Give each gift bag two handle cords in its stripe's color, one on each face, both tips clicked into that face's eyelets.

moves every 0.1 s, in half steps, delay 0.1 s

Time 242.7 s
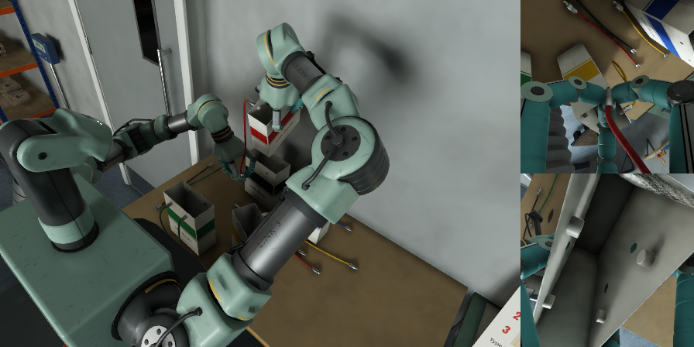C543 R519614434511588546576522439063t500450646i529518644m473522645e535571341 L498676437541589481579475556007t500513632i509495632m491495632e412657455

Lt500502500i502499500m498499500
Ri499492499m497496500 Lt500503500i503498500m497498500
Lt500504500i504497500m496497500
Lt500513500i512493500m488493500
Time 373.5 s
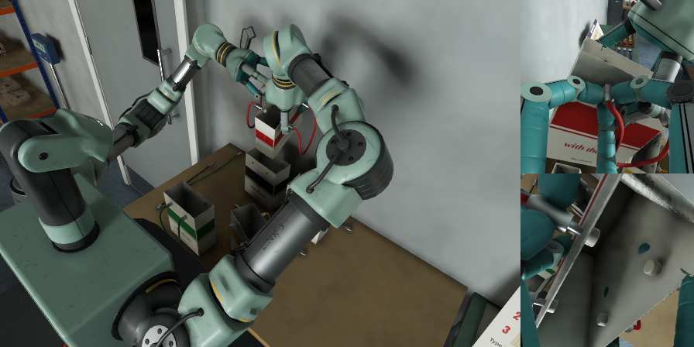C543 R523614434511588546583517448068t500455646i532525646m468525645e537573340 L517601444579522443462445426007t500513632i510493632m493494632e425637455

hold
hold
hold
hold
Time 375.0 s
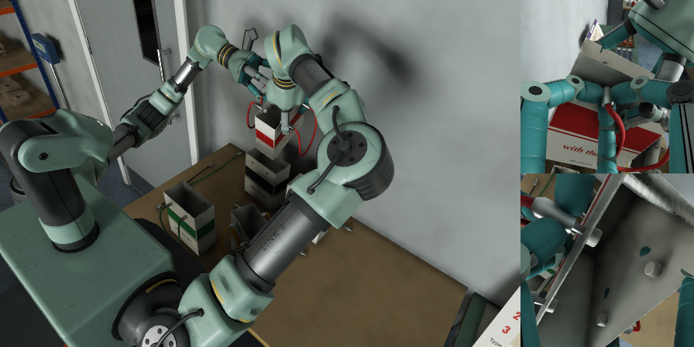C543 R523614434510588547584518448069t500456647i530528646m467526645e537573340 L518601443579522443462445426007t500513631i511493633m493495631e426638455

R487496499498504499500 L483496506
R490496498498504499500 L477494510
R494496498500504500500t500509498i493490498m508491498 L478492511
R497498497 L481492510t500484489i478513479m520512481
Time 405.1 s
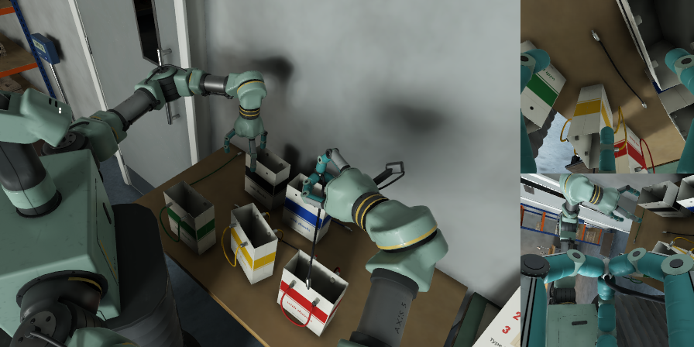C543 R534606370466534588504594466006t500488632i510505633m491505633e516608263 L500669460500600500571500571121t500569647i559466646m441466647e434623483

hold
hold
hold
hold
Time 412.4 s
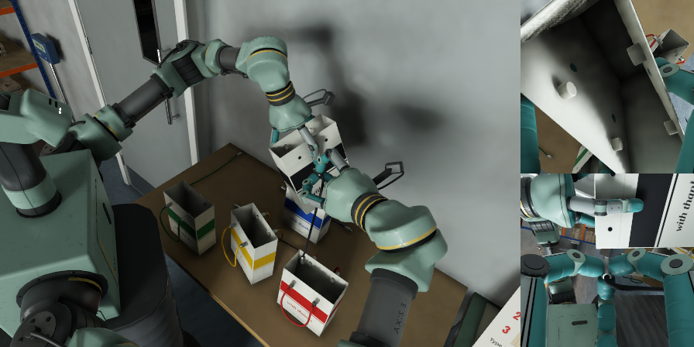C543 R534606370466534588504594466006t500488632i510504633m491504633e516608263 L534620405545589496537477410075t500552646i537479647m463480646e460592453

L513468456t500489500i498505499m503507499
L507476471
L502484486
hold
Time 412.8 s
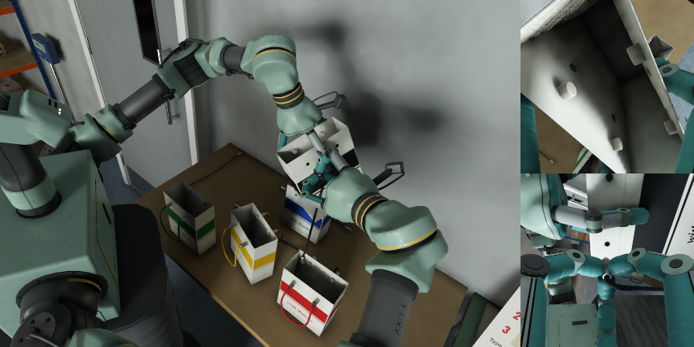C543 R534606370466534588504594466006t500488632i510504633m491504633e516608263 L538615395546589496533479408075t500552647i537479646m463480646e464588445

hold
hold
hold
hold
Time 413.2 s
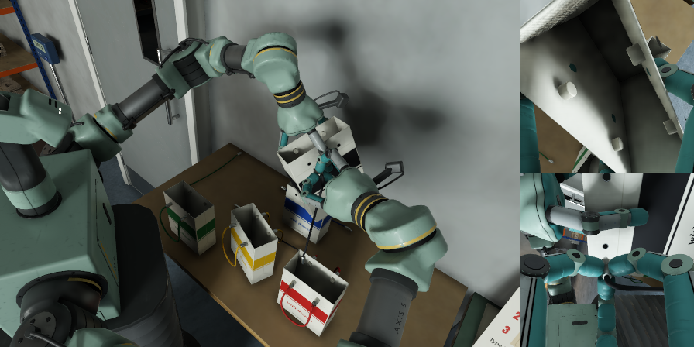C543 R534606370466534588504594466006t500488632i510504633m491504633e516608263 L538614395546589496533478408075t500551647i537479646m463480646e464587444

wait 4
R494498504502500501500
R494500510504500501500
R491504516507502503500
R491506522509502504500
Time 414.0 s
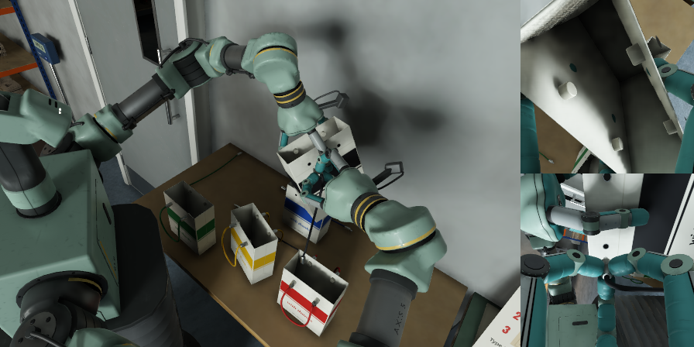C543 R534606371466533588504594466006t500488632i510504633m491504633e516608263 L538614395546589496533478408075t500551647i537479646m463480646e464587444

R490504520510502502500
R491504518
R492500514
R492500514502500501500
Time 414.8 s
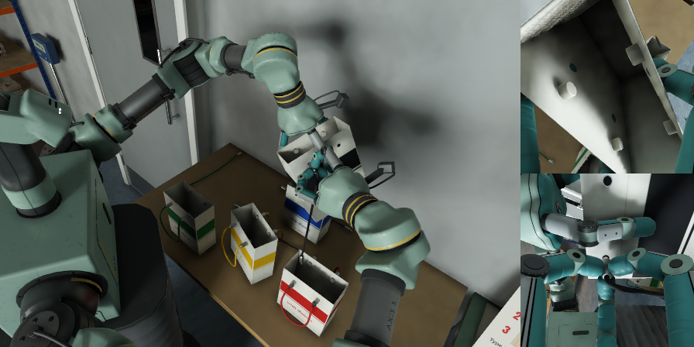C543 R533607376467527590502596472006t500488632i510504633m491504633e517612264 L538614395546589496533478408075t500551647i537479646m463480646e464587444

hold
R494498504
R493498508 L496498500498498499500
R492500514 L493498501498494499500
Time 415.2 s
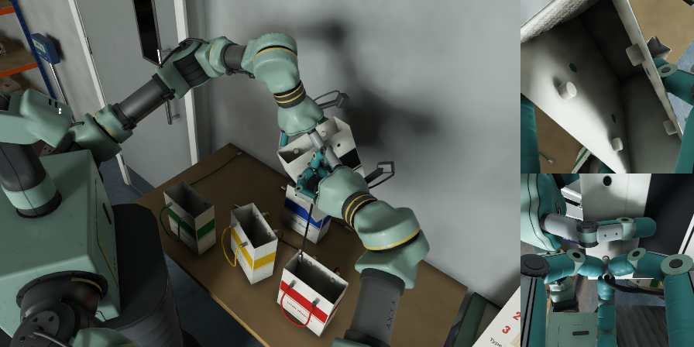C543 R532607376467527590502596472006t500488632i510504633m491504633e517612264 L538614395546589496533478408075t500551647i537479646m463480646e464587444

R491502518 L493498501497492501500
R489502522 L490498503497490501500
R486502524 L491498501496488500500t500486498i493508498m507511498
R485504526 L490498498496488500500t500485498i491509498m508514498
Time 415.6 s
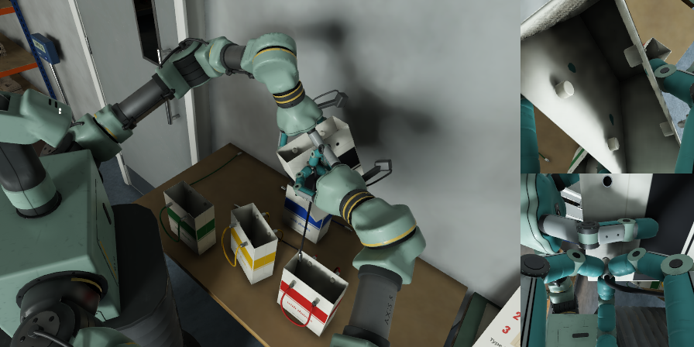C543 R532608378467527590502596472006t500488632i510504633m491504633e518612266 L537615395546589496537477410075t500550647i538478646m464477646e464587445

R484504528 L491498496497488501500
R485504526 L493498497497492501500t500489499i491509498m508515497
R486504524 L493496495497494501500
R487504523 Lt500489498i491510498m507517497
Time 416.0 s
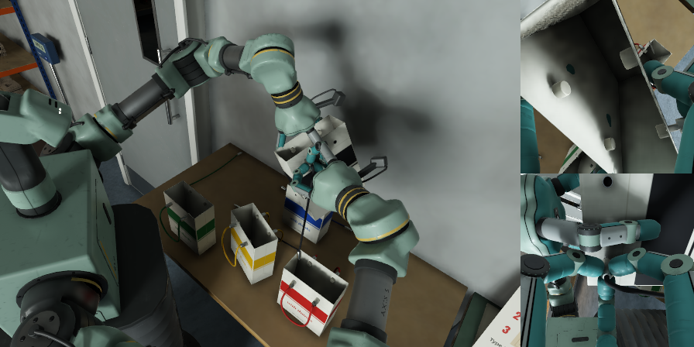C543 R531608381467527591502596472006t500488632i510505633m491504632e518612267 L537615396546589497542475413073t500547646i537477646m466475647e464588445

Ri475487477 L496494490500496500500t500491499i487509497m510512497
L496494490
hold
hold
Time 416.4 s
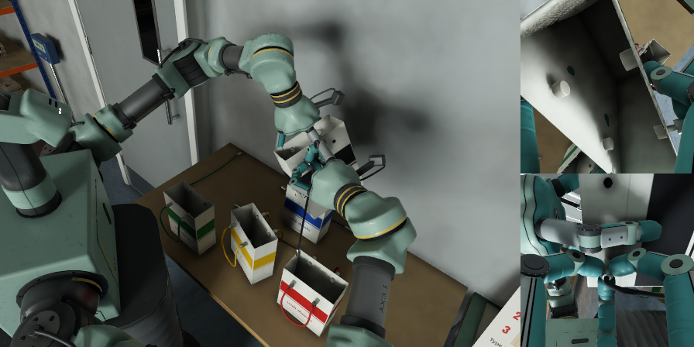C543 R531609382467527590502596472007t500488632i510505632m491505633e519612268 L536615397546589496543474413071t500545646i536476646m468473646e463588446

hold
Li490511498m506515498
hold
hold
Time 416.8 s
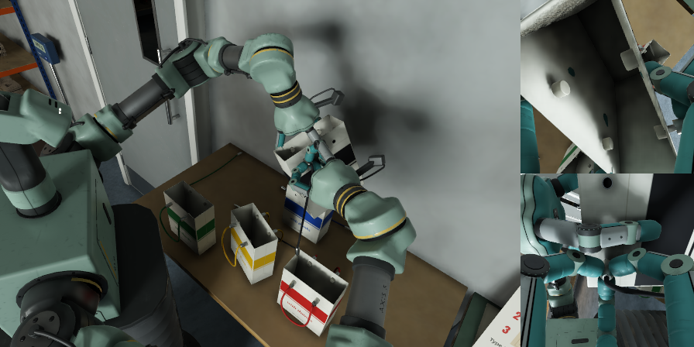C543 R530609382467527590502596472007t500488632i510505632m491505633e519612268 L536615396546589496543474413071t500545646i535476646m469472646e463588446

hold
R489502517
R488502519 Lm505516498
R487504521 Li489510498m507514498
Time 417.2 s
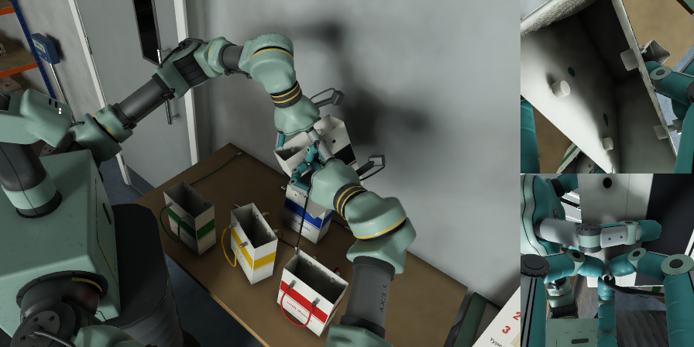C543 R530609382467527590502596472007t500488632i510505632m491505633e519612268 L536615396546589496543474413071t500545646i535476646m469472646e463588446

R487504523
hold
hold
R489502517
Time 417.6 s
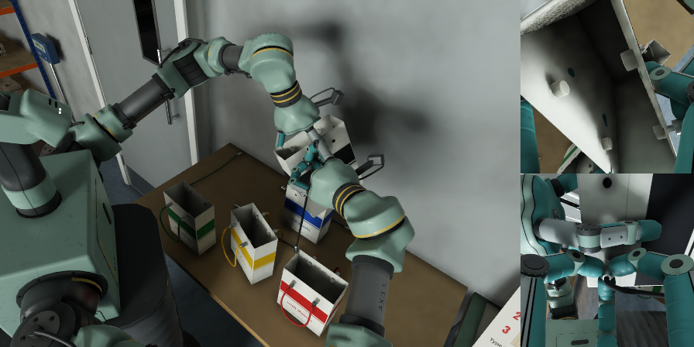C543 R530609382467527591502596472007t500488632i510505632m491505633e519612268 L536615397546589496543474413071t500545646i535475646m469471646e463588447

R491500511
R495498502 L497494486504500501500
R497496492 L499494487
R502494484 L499494487504502500500
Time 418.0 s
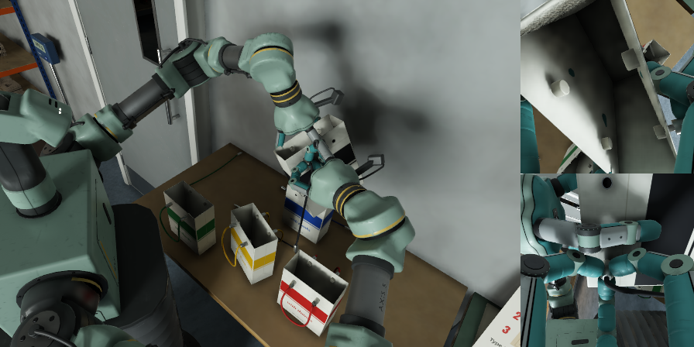C543 R530609382467527590502596472006t500488632i510505632m491505633e519612268 L536615397546589496542474413070t500545646i535475646m470471646e463588446

R504492478 L499494491504502500500t500491498i493509498
R504492478 Li496507499m505512498
R502494484 L498496499503502499500
R500494489 Li500506500m504507499
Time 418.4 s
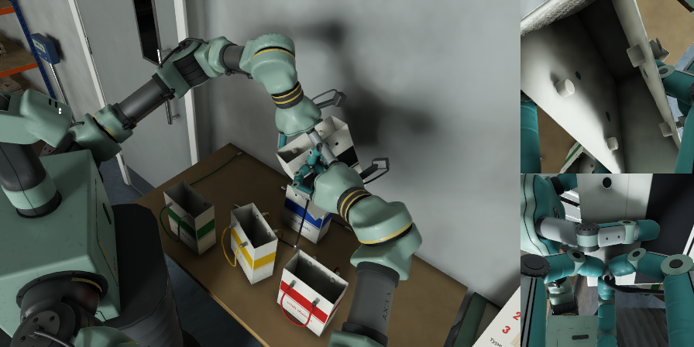C543 R531608379467527590502596472006t500488632i510505633m491505633e518612266 L537615395546589497540476412065t500549646i529479645m471477645e464587445

hold
Li502506500m503504499
hold
Li503507500
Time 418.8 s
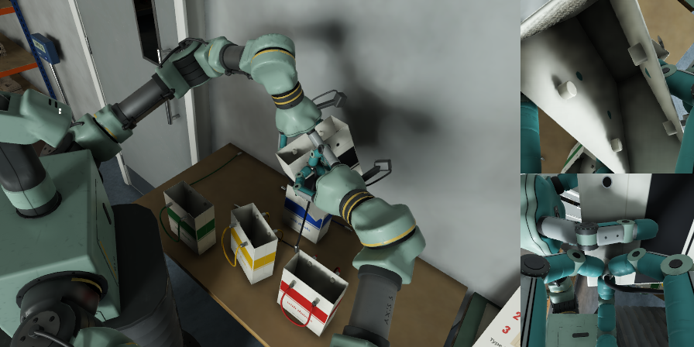C543 R532608378466527590502596472006t500488632i510505633m491504633e518612266 L537615395546589497540476411064t500550646i528480645m472479645e464587444

hold
Rt500509493i486493489m514493489 Li503508500
Rt500501500i499500500m501500500
Rt500498500i501501500m499501500
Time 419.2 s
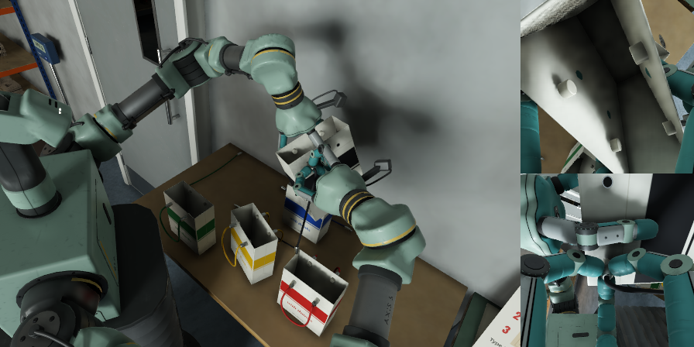C543 R532608378466527590502596472006t500488632i510505633m491504633e518612266 L537615395546589497540476411065t500550646i529480645m472478645e464587444

Rt500497500i502501500m498501500 Li502508500m500505500
Rt500496499i503501499m497501499
Rt500492500i507504499m492505499
Rt500485501i513508499m486509499
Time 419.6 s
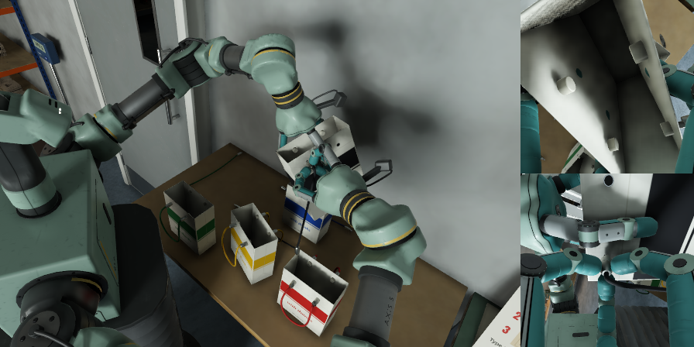C543 R532608377467527590502596472012t500485633i512506634m488506634e518612265 L537615395546589497540476411065t500550646i531481646m473477645e464587444

Rt500485501i514509499m485509499 Lm499507500
Rt500491500i510507500
Rm495503500
hold
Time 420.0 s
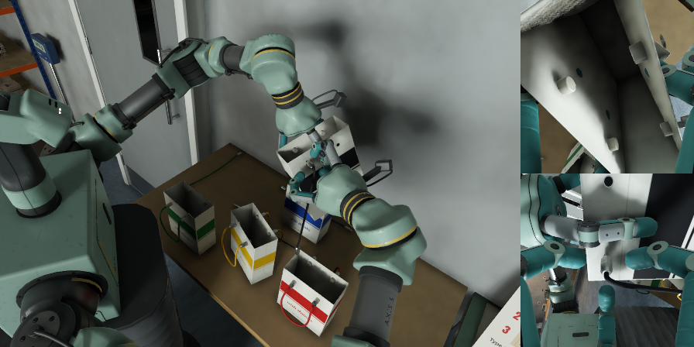C543 R532608377467527590502596472044t500469633i526514632m474514633e518612265 L537615395546589497540476411065t500550646i531481646m473478645e464587445

hold
hold
Li500508499m498508500
hold
R496498499
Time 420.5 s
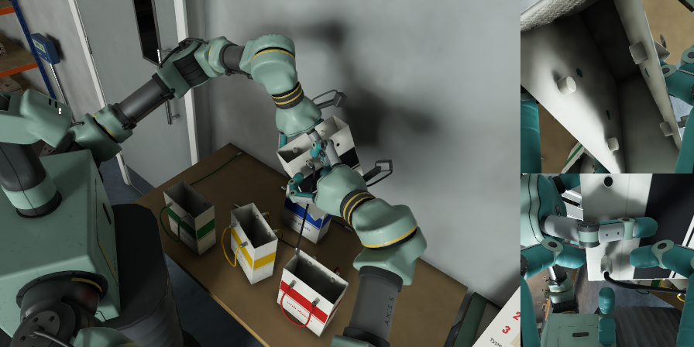C543 R532608377467527590502596472048t500468633i528516633m472515633e518612265 L537615395546589497540476411064t500550646i531481646m473478645e464587445

R500496489498500499500
R509494473497500501500
R511504461490504504500e491490484
R513522456480508513500e489484480 L498496499500502500500
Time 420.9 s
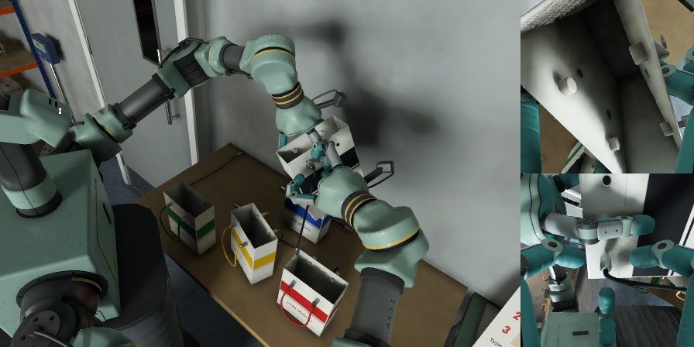C543 R533607375467528590502596471048t500468633i528516633m472515633e517612264 L537615395546589497540476411064t500550646i530482645m473479645e464587445

R509550456466516521500 L498496499502504501500
R507578460451524530500 L500496500503508499500
R503602467441534534500 L500496500503510499500
R499614471435540539500 L502494501503510499500i501507499m498508499
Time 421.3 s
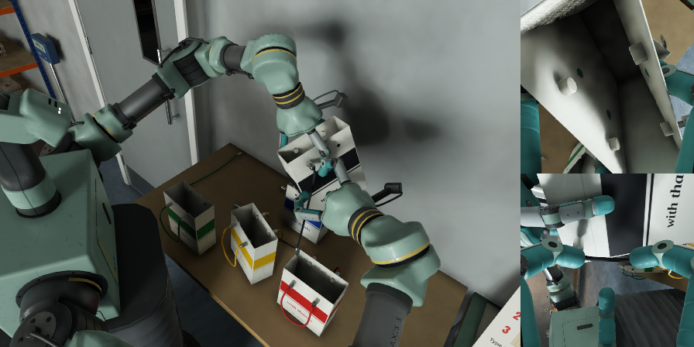C543 R535615367470539587489589456048t500468633i528516633m472515633e515609259 L537615395546589497538477410064t500550646i530482645m473479645e464587444

R496620479436546537500
R492624488436552535500e495458517 L499496502501504498500
R488626497441556530500i499500500m501500500
R484626507442560526500t500505498i493496497m508496497
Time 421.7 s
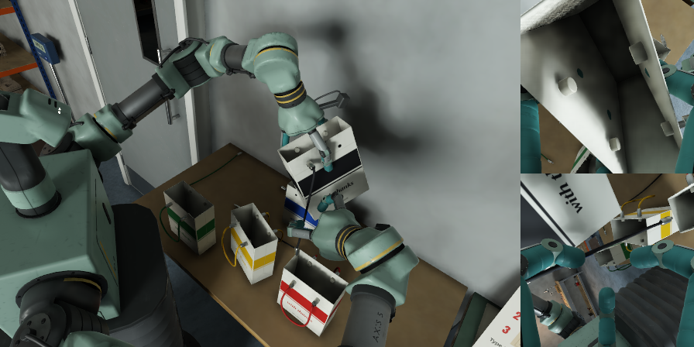C543 R536637363479564574457562434048t500468633i528516633m472515633e513604258 L538614394546589496534478408064t500550646i530482645m473479645e464587444

R483616510449558520500t500503500i497498500m503499500
R485598511457550515500t500504498i494496497m506497497 L495496502500500500500
R488570508470538510500t500501500i501500501m499501501
R491540505483524506500
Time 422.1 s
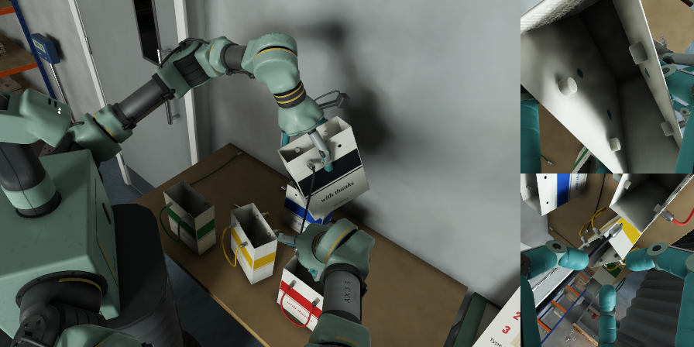C543 R534658363491583556428533439038t500472632i523513632m477513632e513596266 L538614395547588496533478408064t500550646i530482645m472479645e464587444

R493518501t500499501i502501502
R496504500497506501500
hold
hold
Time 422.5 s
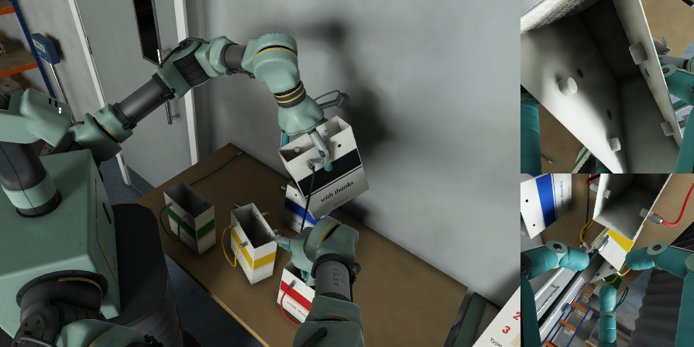C543 R534664364494586550421527445040t500472632i524514633m476514632e514594270 L538614395546588496533478408064t500550646i530482645m472479645e464587444

hold
hold
hold
hold
R497496501
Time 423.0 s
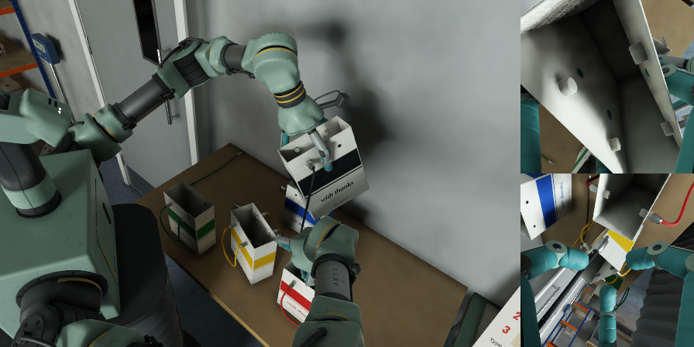C543 R534664364495586550421527445040t500472632i524514633m476514632e514594270 L538614395546588496533478408064t500550646i530482645m472479645e464587444

Lt499487499i502506500m498508500
hold
hold
R496502505499500497500
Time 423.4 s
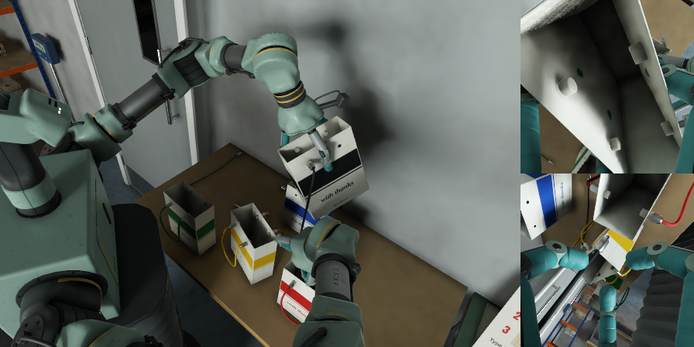C543 R534664364495586550421527445040t500472632i524514633m476514632e514594270 L538614395546588496533478408064t500550646i530482645m472479645e464587444

R496508511
R494520519498502495500
R493530527496504494500t500505500i496498500m503498500
R493538534495504491500t500506500i495498500m504497500
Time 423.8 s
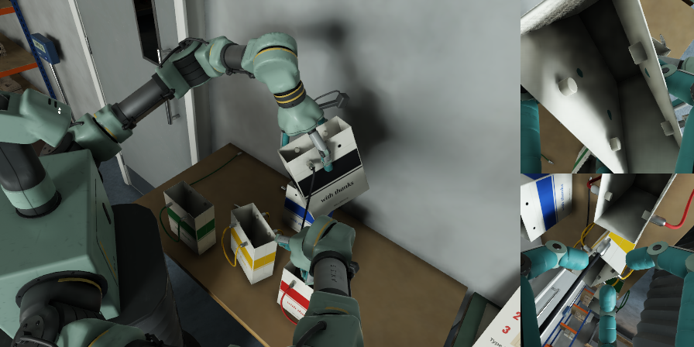C543 R534666366496587549421528446040t500472632i524514633m476514632e514594272 L538614395546588496533478408064t500550647i530482646m472479645e464587444

R492540536495506491500i495498500
R493538534497504492500t500503500i495497500m504498500
R493532529497504492500t500502500i496497500m504498500
R494520519t500503500i495497500m504498500
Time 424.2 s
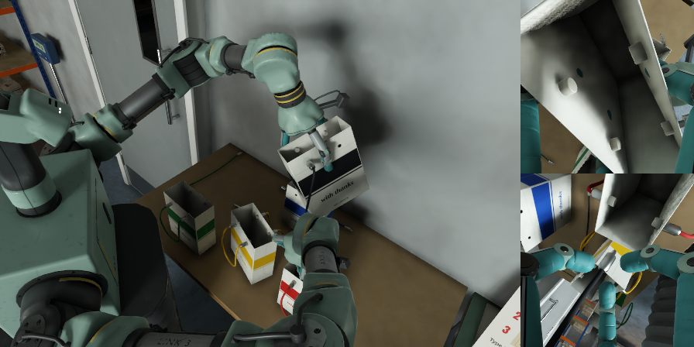C543 R533673371502588547421530447028t500478632i518511633m481511632e516593280 L538614395546588496533478408064t500550647i530482646m472479645e464587444

R496510511t500503500i495497500m504498500
Rt500504500i495497500m504498500
Rt500504500i495497500m504498500
Rt500504500i495497499m504497500
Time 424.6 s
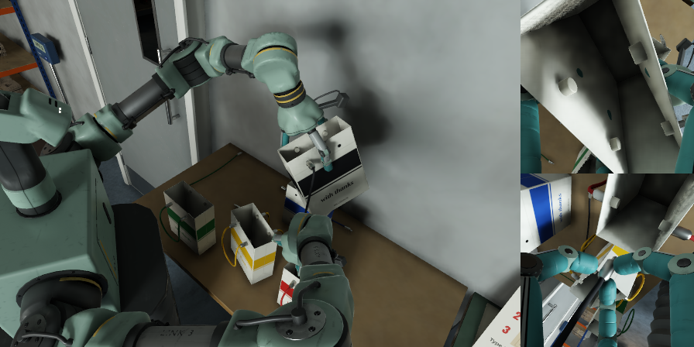C543 R533676374504589546421531447017t500482633i513507633m485509632e517593284 L538614395546588496533478408064t500550647i530482646m472479645e464587444

Rt500504500i495497499m504497500
Rt500504500i495497500m504497500 L497498501
Rt500499500i496498500m499500500
Rt500503498i496498497m505497497
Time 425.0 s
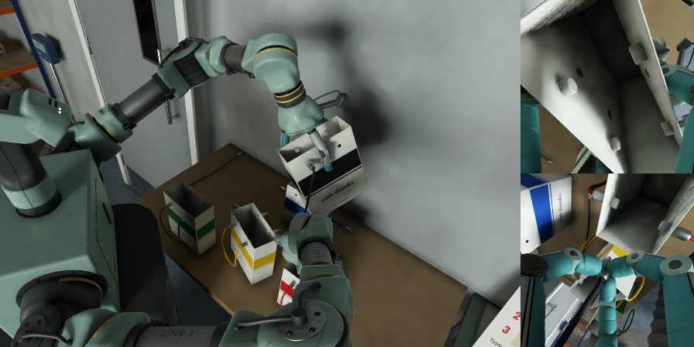C543 R533676373504589546421531447009t500485633i508505633m488507634e517593284 L538614395546588496533478408064t500550647i530482646m472479645e464587444

Rt500510492i488493488m514492488
Rt500516488i483490481m521488481
Rt500513491i486492487m516490486
Rt500512492i487492488
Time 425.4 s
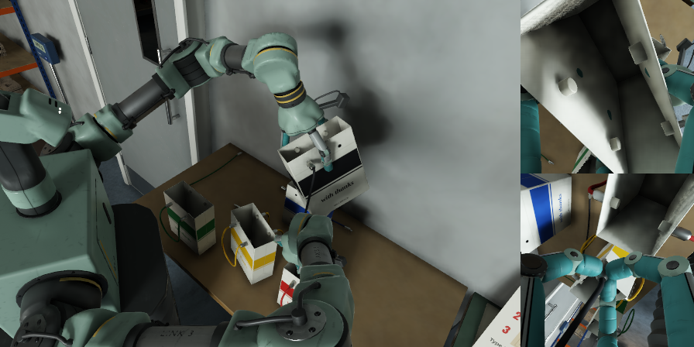C543 R533676373504589546421531447006t500486632i506504631m490507632e517593284 L538614395546588496533478408064t500550647i530482646m472479645e464587444

Rt500513491m516488485
Rt500514491i489495493m513487488
Rt500514490i488494491m516488486
Rt500511492i493497494m512490489
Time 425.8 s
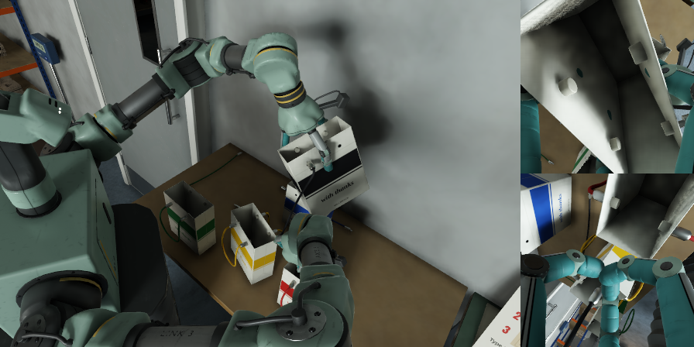C543 R533676373504589546421531447000t500488632i501500627m494508631e517593284 L538614395546588496533478408064t500550647i530482646m472479645e464587444

Rt500498498i507505502m498498497
Rt500485502i522514505m484506501
Rt500480501i526516506m479509502
Rt500484502m482508503
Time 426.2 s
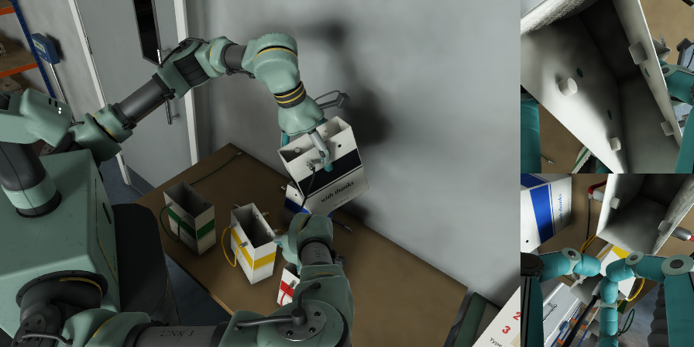C543 R533676373504589546421531447018t500480632i512507630m486510631e517593284 L538614395546588496533478408064t500550647i530482646m472479645e464587444

hold
Rt500498500
Rt500499500
hold
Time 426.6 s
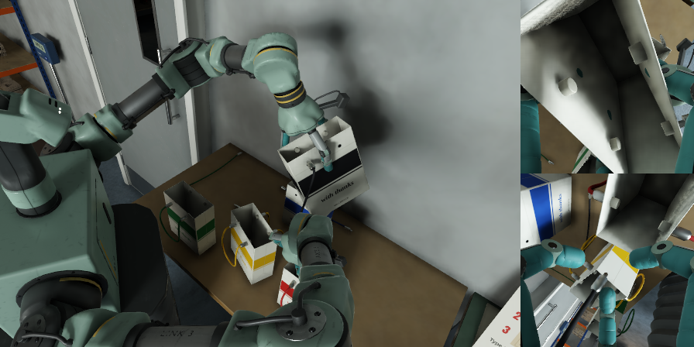C543 R533676373504589546421531447047t500468633i527516632m473516633e517593284 L538614395546588496533478408064t500550647i530482646m472479645e464587444

hold
hold
R496496499
R497492497
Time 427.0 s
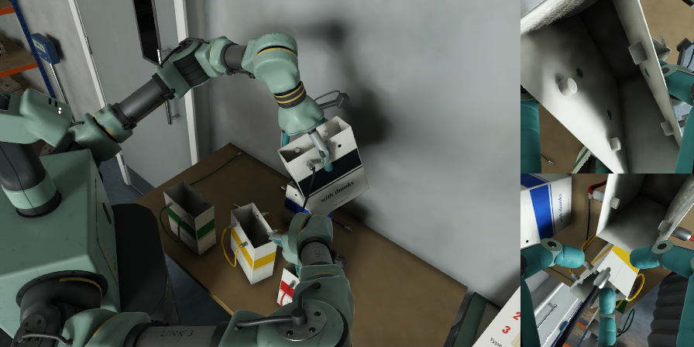C543 R533676373504589546421531447048t500468633i527516632m472516633e517593284 L538614395546588496533478408064t500550647i530482646m472479645e464587444

R497486492501500503500
R495478485
R496470479502498505500
R495464474502496505500
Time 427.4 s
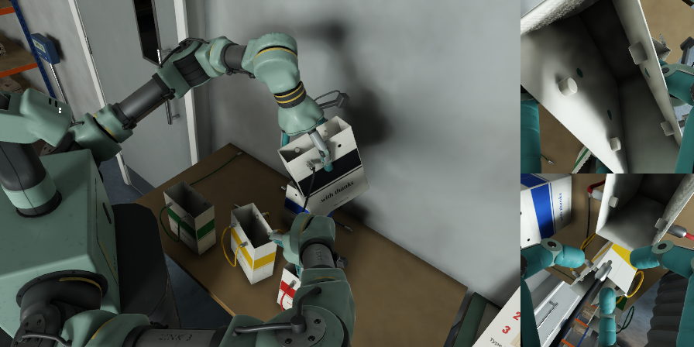C543 R533674372502588547420530447048t500468633i527516632m472516633e517593282 L538614395546588496533478408064t500550647i530482646m472479645e464587444

R496462473504494506500e493502465
R493462474504496506500
R495464474504496506500
R494468478502496505500
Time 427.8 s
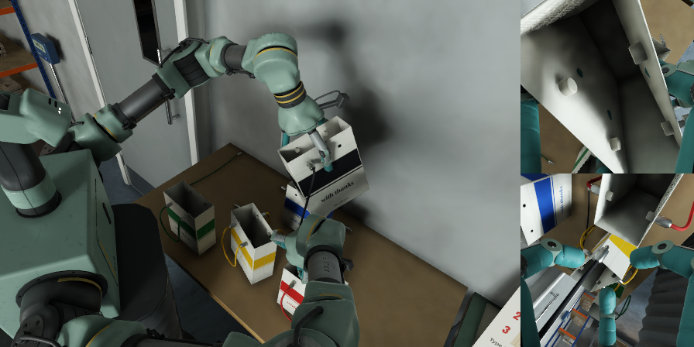C543 R533668367498587549421528446048t500468633i527516632m472516633e515592275 L538614395546588496533478408064t500550647i530482646m472479645e464587444

R496474483502496505500
R496482490
hold
hold
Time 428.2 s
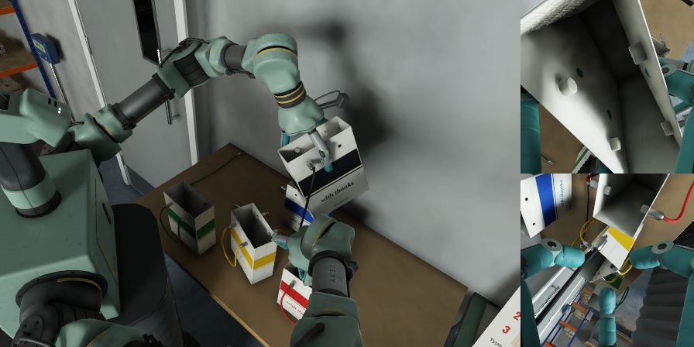C543 R532664364495587550421527445048t500468633i527516632m472516633e514593271 L538614395546588496533478408064t500550647i530482646m472479645e464587444

Rt500501500m501500500
Ri499499500m501499500
Rt500506498i492495497m508495497
Rt500503500i497498500m503498500
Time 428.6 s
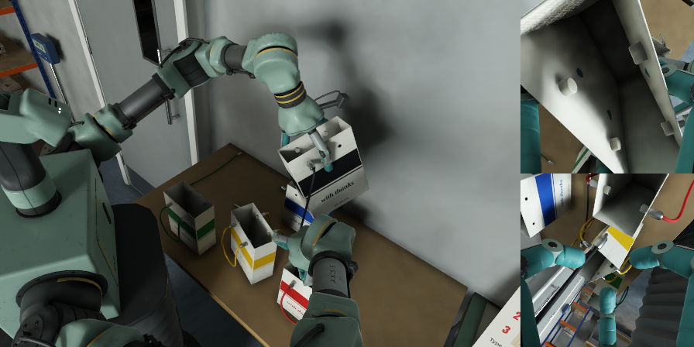C543 R532664364495587550421527445046t500469633i527516632m473515633e513593270 L538614395546588496533478408064t500550647i530482646m472479645e464587444

Rt500504498i494496497m507496497
Rt500500501i501501501m499501501
hold
hold
R497502503
